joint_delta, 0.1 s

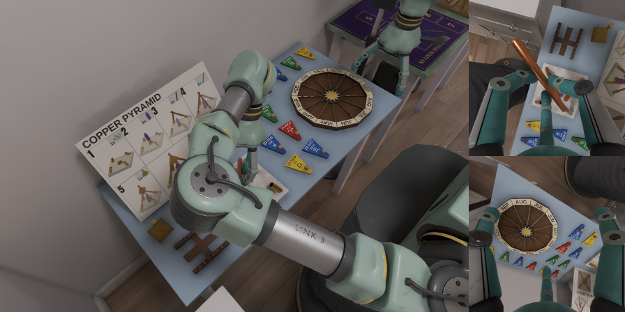R joints 112 57 -94 120 -113 119 113, 402 -274 246, 0 0 -100, 0 100 0, 142, tips 0 -82 147, 71 41 147, -71 41 147. L joints 112 31 -107 99 -128 144 53, 447 242 242, -22 42 -88, 71 69 15, 22, tips 0 10 146, 20 -12 146, -20 -13 147. Torso joints 298. Base. Camera 164 454 876, 43 -32 -84, -67 -74 -7

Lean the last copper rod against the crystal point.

L523424448482515507408485t500488494i499509498m503509497 B500500500
